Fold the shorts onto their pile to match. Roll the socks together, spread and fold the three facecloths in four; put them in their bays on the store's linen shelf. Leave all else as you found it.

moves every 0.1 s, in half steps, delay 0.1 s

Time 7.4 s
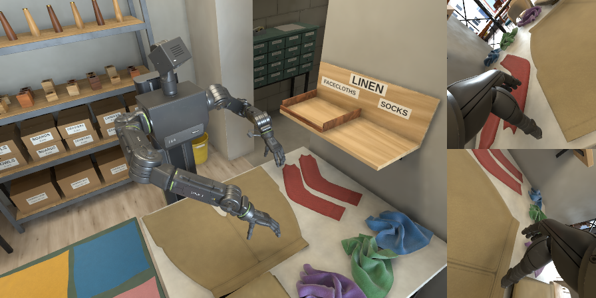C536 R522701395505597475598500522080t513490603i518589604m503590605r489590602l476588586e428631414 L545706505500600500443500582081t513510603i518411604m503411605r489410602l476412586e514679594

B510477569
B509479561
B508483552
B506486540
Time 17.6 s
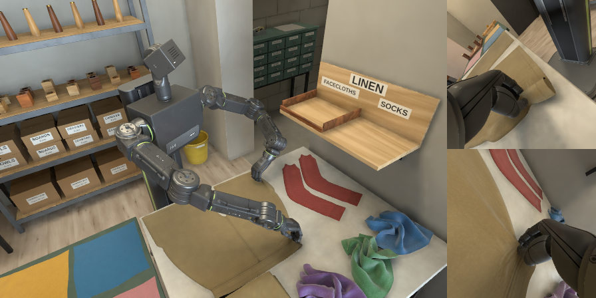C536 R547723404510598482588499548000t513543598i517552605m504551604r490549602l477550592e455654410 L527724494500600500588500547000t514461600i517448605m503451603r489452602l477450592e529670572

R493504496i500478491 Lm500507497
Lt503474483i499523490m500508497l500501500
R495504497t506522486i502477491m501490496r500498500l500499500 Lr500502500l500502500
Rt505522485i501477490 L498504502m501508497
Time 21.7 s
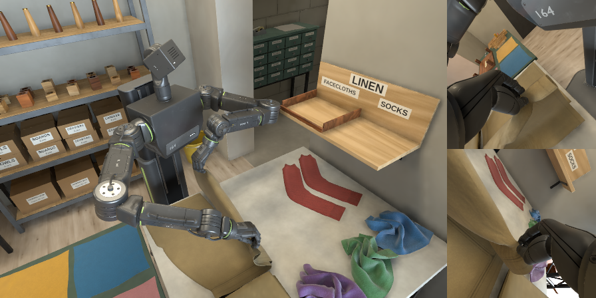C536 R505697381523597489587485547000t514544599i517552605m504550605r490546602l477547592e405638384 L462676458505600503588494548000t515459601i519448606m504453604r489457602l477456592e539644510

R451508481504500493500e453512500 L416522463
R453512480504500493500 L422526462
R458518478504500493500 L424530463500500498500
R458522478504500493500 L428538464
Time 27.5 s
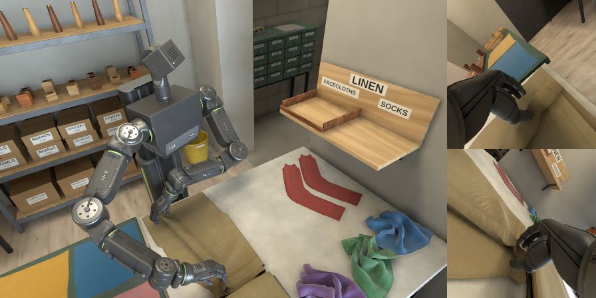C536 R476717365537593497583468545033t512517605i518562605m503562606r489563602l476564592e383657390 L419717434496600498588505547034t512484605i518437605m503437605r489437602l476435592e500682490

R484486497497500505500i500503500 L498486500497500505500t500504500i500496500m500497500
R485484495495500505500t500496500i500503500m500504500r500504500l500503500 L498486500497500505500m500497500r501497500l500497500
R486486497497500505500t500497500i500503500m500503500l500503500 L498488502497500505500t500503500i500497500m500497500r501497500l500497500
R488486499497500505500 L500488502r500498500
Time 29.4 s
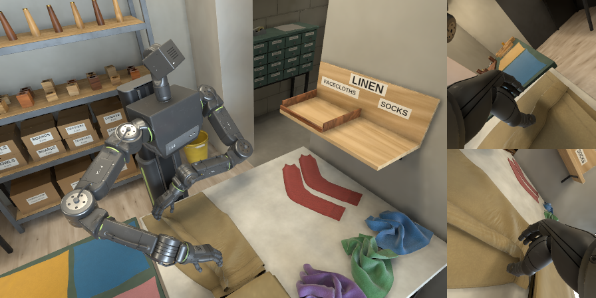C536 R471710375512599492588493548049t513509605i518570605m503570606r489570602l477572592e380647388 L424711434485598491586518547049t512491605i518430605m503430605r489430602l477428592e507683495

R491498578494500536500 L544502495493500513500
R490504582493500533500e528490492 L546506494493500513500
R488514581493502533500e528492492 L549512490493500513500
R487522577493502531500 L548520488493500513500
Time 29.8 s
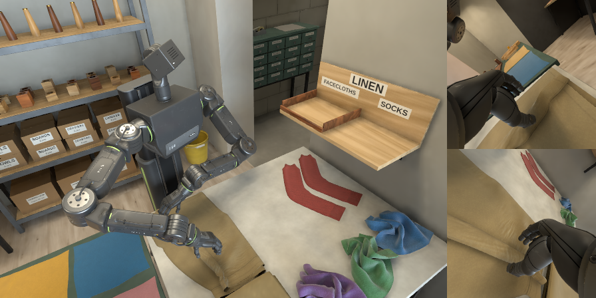C536 R469710387492599489587513548049t513509605i518570605m503570606r489571602l477573592e382645387 L430710433477597488585526546049t512491605i518430605m503429605r489429602l477427592e512684501

R489532559496502528500 L537530488495500511500
R489538539497502524500 L523538491496500509500
R492542519 L510540494
R494538507 L498538498
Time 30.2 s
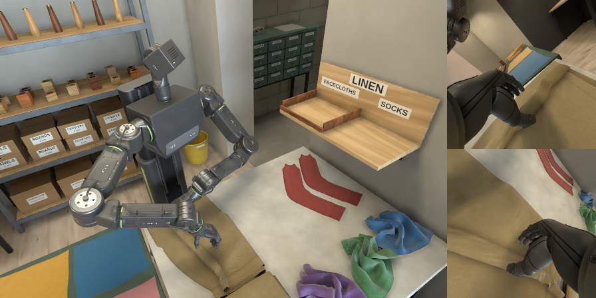C536 R466715397475596486584529546049t513509605i518570605m503570606r489571602l477573592e389646386 L437715431471594485583533545049t512491605i518429605m503429605r489429602l477427592e513686506

R495526503 L496526501
hold
hold
hold
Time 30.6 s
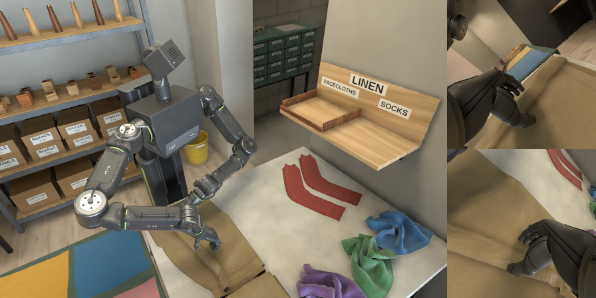C536 R466719398473595485583531546049t513509605i518570605m503570606r489571602l477573592e389647386 L436720430470594484583534545049t512491605i518429605m503429605r489429602l477427592e512687506

L500500502t501501500
hold
R494498499 L494498499
R485498495 L485498495
R476498489 L475498491
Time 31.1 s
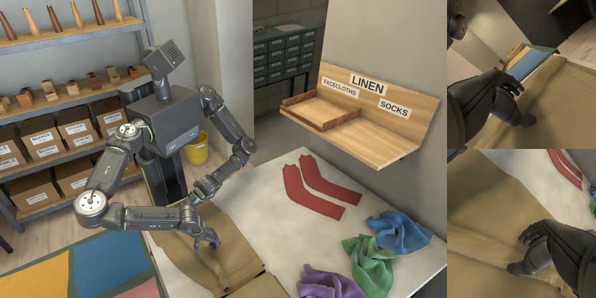C536 R465720397473595485584531546049t513509605i518570605m503570606r489571602l477573592e389647386 L436720430470594484583534545050t513492605i518429605m503429605r489429602l477427592e512687506

R469498485 L468498487
R467498484 L467498484
R465498484 L467498484498500500500
R467498484 L469498485
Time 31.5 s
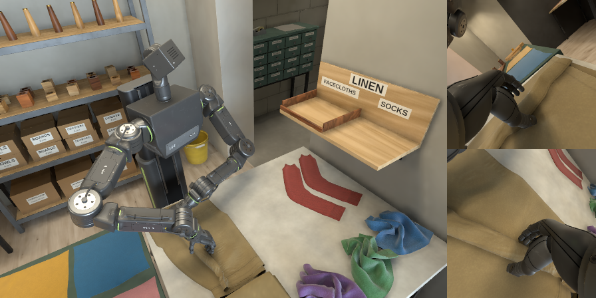C536 R461719395473595485584531546049t513509605i518570605m503570606r489571602l477573592e385646387 L431720427470594484583534545051t513493605i518429605m503429605r489429602l477427592e509688503

R465498484 L469498485t500499500
R467498484 L469498485
R465498484 L469498485
R472498486 L472498488
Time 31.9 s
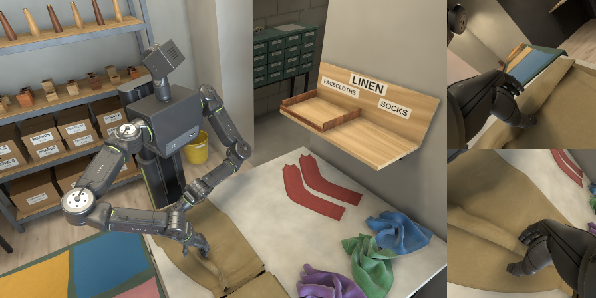C536 R455719392473595486584531546049t513509605i518570605m503570606r489571602l477573592e380645388 L426720425470594484583534545051t513493605i518429605m503429605r489429602l477427592e505688500

R481498492
hold
hold
hold
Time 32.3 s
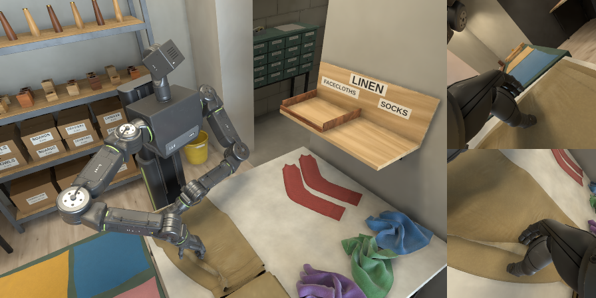C536 R452719390473595486584531546049t513509605i518570605m503570606r489571602l477573592e377645389 L423720423470594484583534545050t513492605i518429605m503429605r489429602l477427592e502688497

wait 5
R497498493 L494498499
R495498485 L489500495
R491498474498502500500 L481500492
R486500468 L475498491498500502500
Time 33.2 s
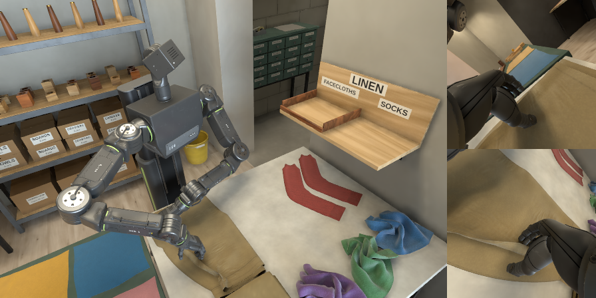C536 R452719389473595485583531546049t513509605i518570605m503570606r489571602l477573592e377645389 L423720423470594484583534545050t513492605i518429605m503429605r489429602l477427592e502688497

R483500464 L472498488
R481500463 L470498487
R479498463 L467498484
R478498462 L465498484
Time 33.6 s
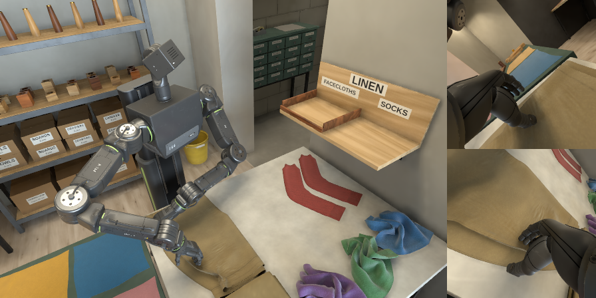C536 R449720382473595485584531545049t513509605i518570605m503570606r489571602l477573592e375644389 L418720420470594483583535545050t513492605i518429605m503429605r489429602l477427592e497688494

R476496462 L463498484
R475496464 L467496484
R478492469 L474494488
R480488477 L481488492
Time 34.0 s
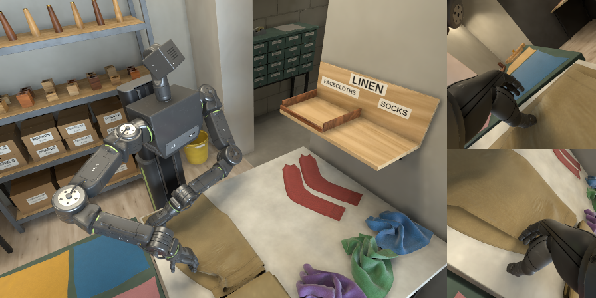C536 R446719376473595485584531545049t513509605i518570605m503570606r489571602l477573592e373644390 L413719417470594483583535545050t513492605i518429605m503429605r489429602l477427592e492687491

R485476484 L489476495
R488466489 L492464498
R491462494 L494462501
R495466497 L498466502
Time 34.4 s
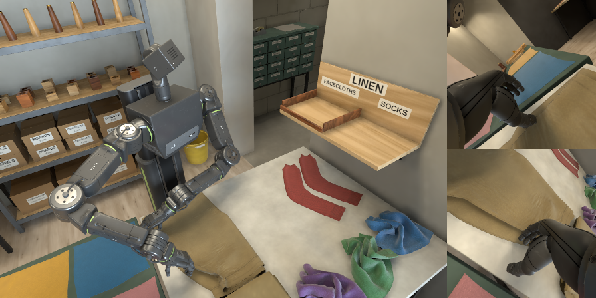C536 R443717373473595485584531545049t513509605i518570605m503570606r489571602l477573592e371643390 L411717416470594483583535545050t513492605i518429605m503429605r489429602l477427592e492686489

R496476499 L498478502
L500488502
hold
hold
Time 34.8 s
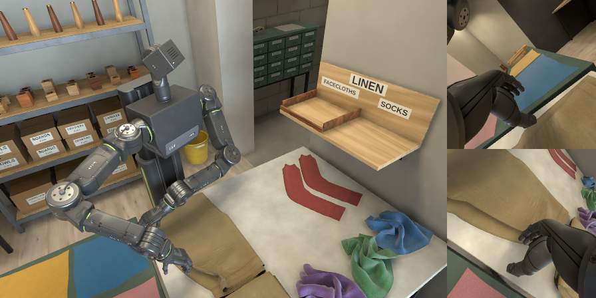C536 R443712373473595485584531545049t513509605i518570605m503570606r489571602l477573592e370641391 L410712416470594483582535545050t513492605i518429605m503429605r489429602l477427592e492685488

hold
R516496503 L510498502
R532494503500500498500e529500488 L520496500e516492500
R555494502 L535496499e531482497
R567494500503500497500 L544496495e540472494
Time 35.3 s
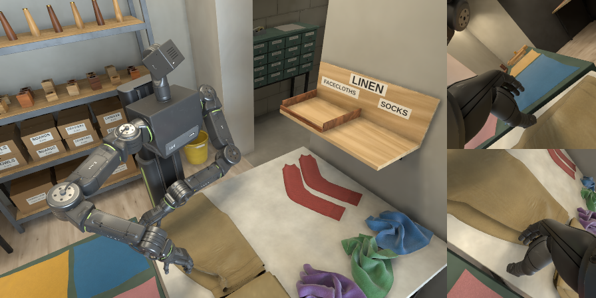C536 R444712373473595485584531545049t513509605i518570605m503570606r489571602l477573592e371641390 L411712416470594483583535545050t513492605i518429605m503429605r489429602l477427592e493685488

R577494503503500497500 L549496492502500500500e538474496
R579496503503498495500 L552496489e531480499
R579496503 L550498486e524486501
R579498503501500494500 L550498484e525480497
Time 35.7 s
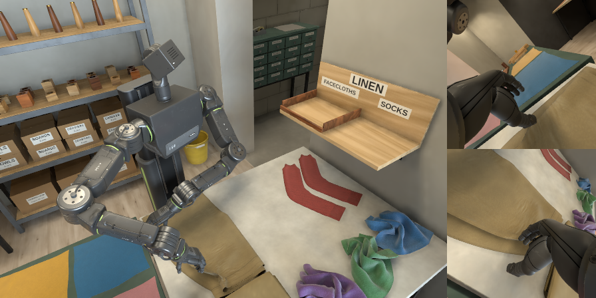C536 R457712372475596487584528546049t513509605i518570605m503570606r489571602l477573592e383643387 L420712414470594484582535545050t513492605i518429605m503429605r489429602l477427592e500681488

R581504503501500496500 L552504479e522476495
R583512504 L551510474e516480493
R575524504 L546520475
R562534505 L539528482
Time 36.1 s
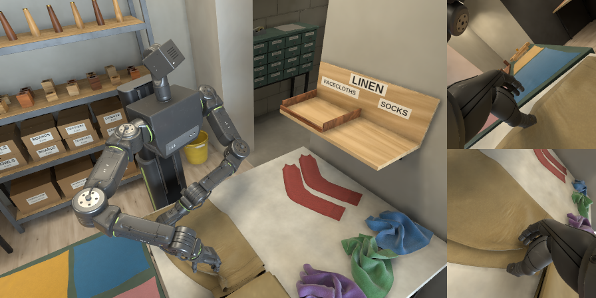C536 R469712373477596488585526546049t513509605i518570605m503570606r489571602l477573592e392645385 L427712411470594484582534545050t513492605i518429605m503429605r489429602l477427592e503678488

R541538507 L526534493
R525536509 L516536501
R510524508 L507526504
hold
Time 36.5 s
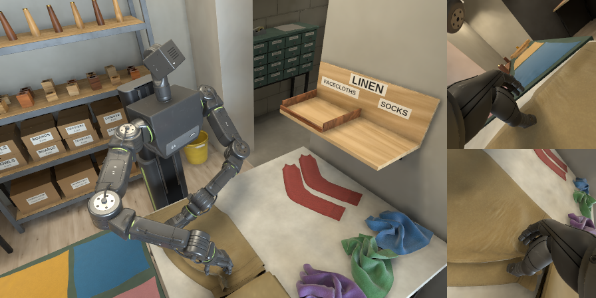C536 R477718373477596488585526546049t513509605i518570605m503570606r489571602l477573592e401648385 L432718409469594484582534545050t513492605i518429605m503429605r489429602l477427592e502679488

hold
R500500502
hold
hold
hold
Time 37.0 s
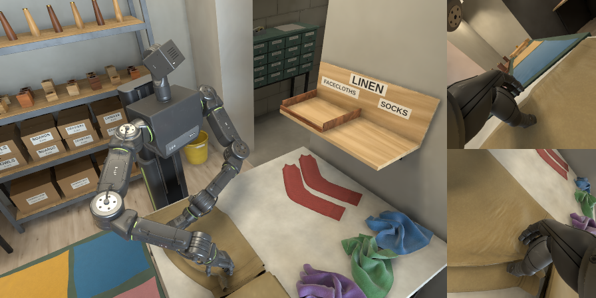C536 R478720373477597488585526546049t513509605i518570605m503570606r489571602l477573592e402649386 L432720409470594484582534545050t513492605i518429605m503429605r489429602l477427592e502680489

L500500502
R499500504
L500502502
hold
R500500502 L499502504
hold
R500502502
hold
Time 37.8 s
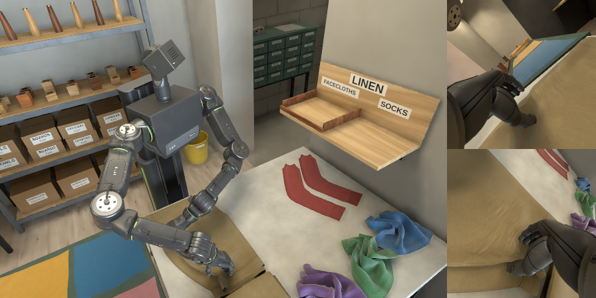C536 R478720373477597488585526546049t513509605i518570605m503570606r489571602l477573592e402649386 L432720409470594484582534545050t513492605i518429605m503429605r489429602l477427592e502680489

L500500502
R496500499 L498500502
R493500496 L494500499t500501500
R489500494 L490498498
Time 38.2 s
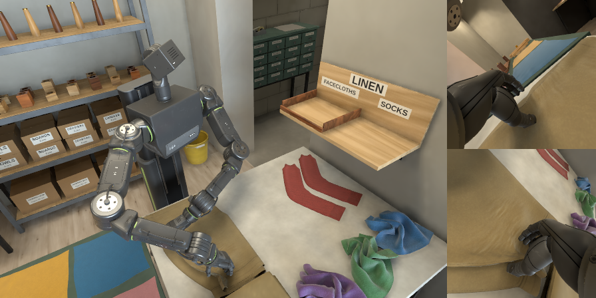C536 R478721373477597488585526546049t513509605i518570605m503570606r489571602l477573592e402649386 L432720409470594484582534545049t513492605i518429605m503429605r489429602l477427592e502680489

R489500494 L488498497
R487498493m500501499 L488498497
R487498493 L489496495
R487496493 L489496495
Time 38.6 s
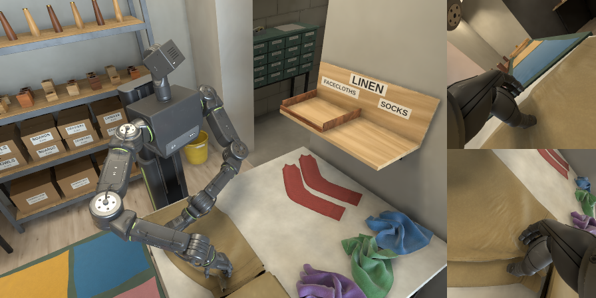C536 R476721372477597488585526546049t513509605i518571605m503571605r489571602l477573592e400649386 L431720408470594484583534545051t513493605i518429605m503429605r489429602l477427592e500680488

R489498494 L489496495
R490498492 L488498497
R490498492m500499501 L488498497t500498500
R488498491 L488498497
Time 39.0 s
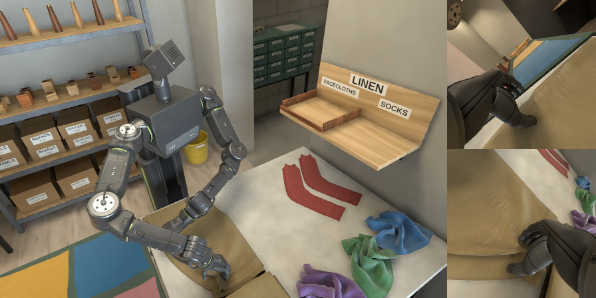C536 R474721371477597488585526546050t513509605i518571605m503571605r489571602l477573592e399649386 L429720407470594484582534545051t513493605i518429605m503429605r489429602l477427592e499680487

R487500493 L488500497
R489500494 L490500498
hold
hold
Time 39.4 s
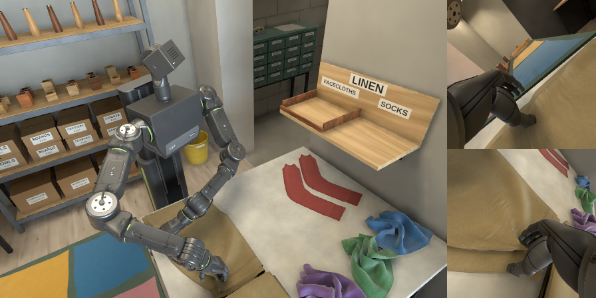C536 R472721369477597488585526546050t513509605i518571605m503571606r489571602l477573592e398649386 L427720406470594484582534545050t513492605i518429605m503429605r489429602l477427592e497680486

hold
Rm500499500
Rm500499499
hold
L500502502
Lt499500500
L496504501
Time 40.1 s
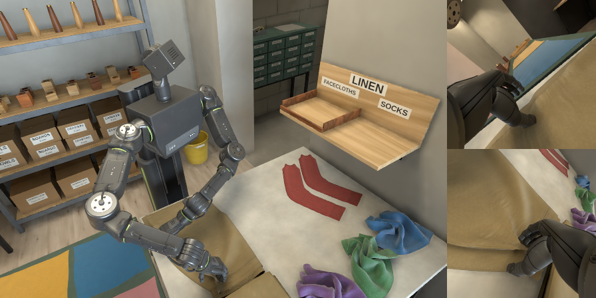C536 R472721369477597488585526546049t513509605i518571605m503570605r489571602l477573592e398649386 L427720406470594484582534545050t513492605i518429605m503429605r489429602l477427592e497680486

Ri499500500 L494502499
Rm500500501 L490502498
L487500495
L483502494t500499500
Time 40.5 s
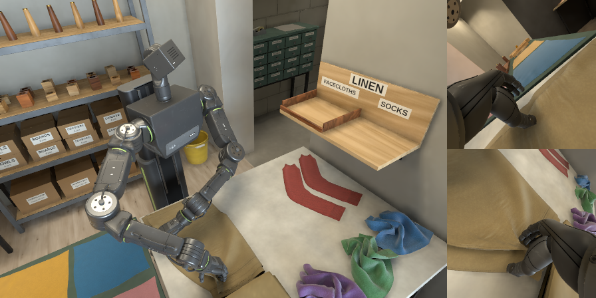C536 R472721369477597488585526546049t513509605i517571605m503570605r489571602l477573592e398649386 L426720405470594484583534545051t512493604i518429605m503429605r489429602l477427592e496680485

L481502492
Lt501498500
Rm500501500
Lt501497500
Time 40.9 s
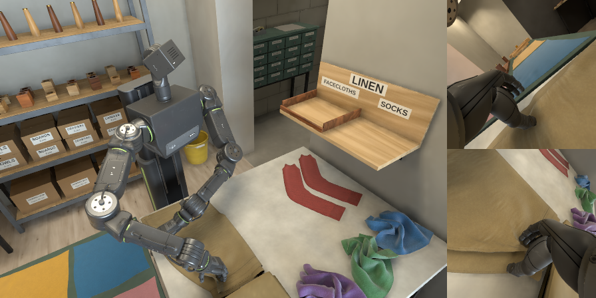C536 R472721369477597488585526546049t513509605i517570605m503570606r489571602l477573592e398649386 L424720404470594484583534545052t512494604i518429605m503429605r489429602l477427592e493679484

Ri501500500 Lt501496500
Ri501500499 Lt502496500
Rm500501499 Lt502496500
Lt502496500
R499494504 L497496503
R499484504i500500501e504486501 L497486503e498486500
R500468502m500500501e504470501 L499470504e498468500
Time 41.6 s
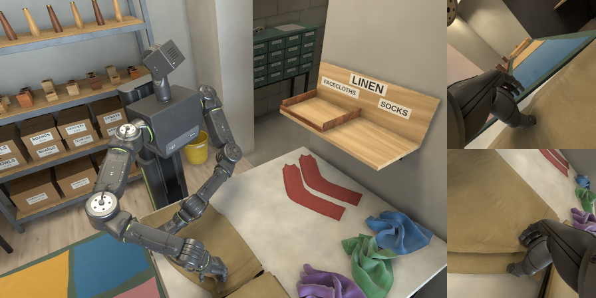C536 R472721369477597488585526546049t513509605i518570604m503571604r489571602l477573592e398649386 L424720404470594484583534545050t512492604i518429605m503429605r489429602l477427592e493679484

R500450502e504452501 L500450502e498450500
R500434502e502442500 L501434504t499501500e500442498
R499428504e500438500 L499428504t499502500e500438498
R499430504e502438500 L499430504e500438498
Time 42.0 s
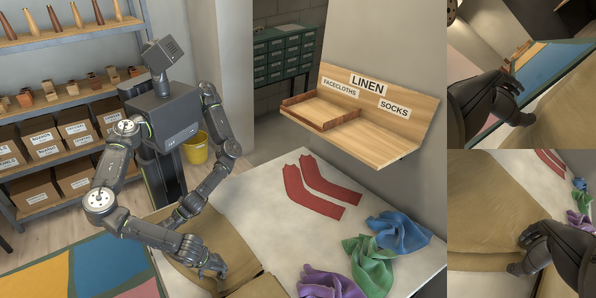C536 R472713369477597488585526546049t513509605i518570605m503571605r489571602l477573592e397640386 L424712404470594484582534545048t513490604i518429605m503429605r489429602l477427592e494671484

R500434502e502440500 L500436502e498438498
R500438502e504442501 L502440502e498440498
R500440502e504444501 L502440502e498442498
R499444504e504446501 L501444504e498444500
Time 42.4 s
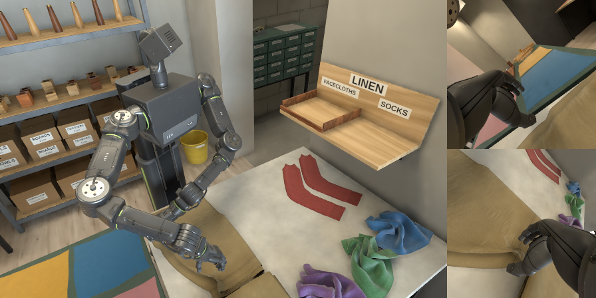C536 R472702369477597488585526546049t513509605i518570605m503571605r489571602l477573592e397631386 L424702404470594484582534545049t513491604i518429605m503429605r489429602l477427592e494661484

R499448504e506446501 L499448504e494446499
R499458504e508452502 L499458504e492450500
R502472502 L500472502
hold
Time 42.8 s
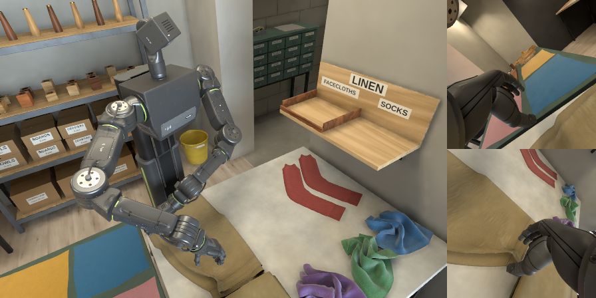C536 R472694369477597488585526546049t513509605i518570605m503571605r489571602l477573592e398623386 L424694404470594484582534545049t513491604i518429605m503429605r489429602l477427592e493653484

hold
hold
hold
hold
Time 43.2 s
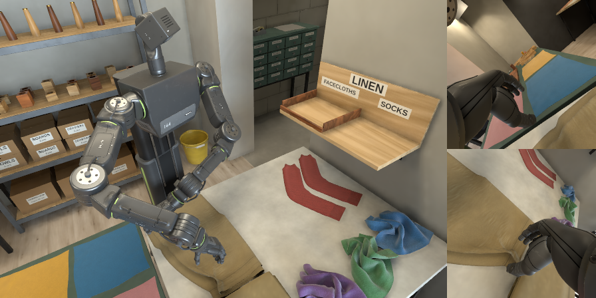C536 R472694369477597488585526546049t513509605i518570605m503571605r489571602l477573592e398622386 L424693404470594484582534545049t513491604i518429605m503429605r489429602l477427592e493652484

R488498508500508498500t500499500i500501500m500501500r500501500l500501500 L513498513500492498500t500502500i500499500m500499500r500499500l500499500
R476498509500516498500t500497500i500503500m500502500r500503500 L528498522503484497500t500503500i500498500m500498500r500498500l500498500
R460498514501526496500l500502500 L548500533506474493500i500498500m500498500l500498500
R453498518501534494500t500497500i500503500m500502500r500503500 L558500541508468493500i500498500m500498500r500498500
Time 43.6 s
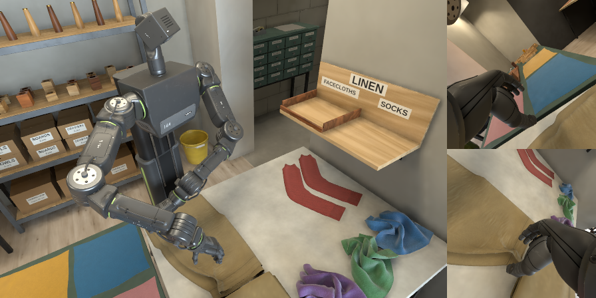C536 R469694369477597489588525540053t513506605i518573606m503572605r489573602l477574592e394622386 L427693406472595483580532551053t513494604i518428605m503428605r489427602l477425592e498652486

R448500521502538492500t500498500m500502500l500502499 L568502546508464492500t500502500i500498500m500498500r500498500l500499500
R446502523502540490500t500497500i500503500m500503500r500503500l500503499 L568502546508462492500t500502500i500498500m500498500r500498500l500498499
R445504525502540490500 L568504544508460492500t500503500i500497500m500497500r500497500
R447504525502540492500t500497500i500503500m500503500r500503500l500504499 L567506541508460492500i500498500l500498499
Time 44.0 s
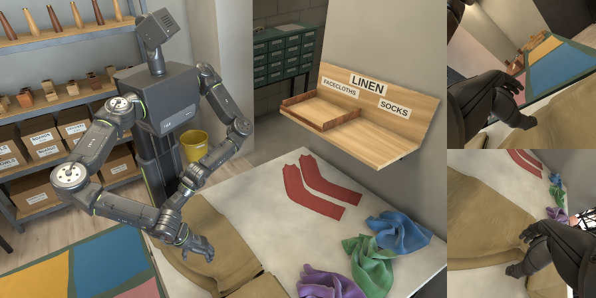C536 R462694372480598494595521523058t513504605i518575606m503575605r489576602l477576591e385620387 L437694412479596483571527566057t513495604i518426606m503426605r489425602l477425592e507653492

R449504526502540492500 L565508539508460492500t500503500i500497500m500497500r500497500l500496499
R453506529502540492500t500497500i500502500m500503500r500502500l500502499 L564508536508460492500
R455508529502540492500 L563508532508458492500t500503500i500497500m500497500r500498500l499495498
R458508532502538492500t500498500i500502500m500502500r500502500l499503499 L561508530508458493500r500498500
